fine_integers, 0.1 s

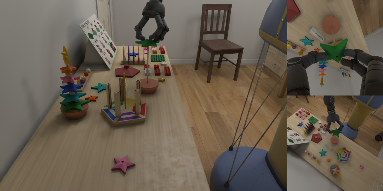R 702 -6 989, 16 46 -87, -80 57 16, 40, tips 0 -33 159, 15 33 161, -15 28 159. Camera 651 960 1245, 6 -87 -49, -100 -7 0
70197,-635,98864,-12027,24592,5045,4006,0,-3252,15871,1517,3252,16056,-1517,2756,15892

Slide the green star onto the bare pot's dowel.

70180,-635,97050,-12014,24582,5043,2528,0,-2943,15759,1517,2777,15946,-1517,2743,15900
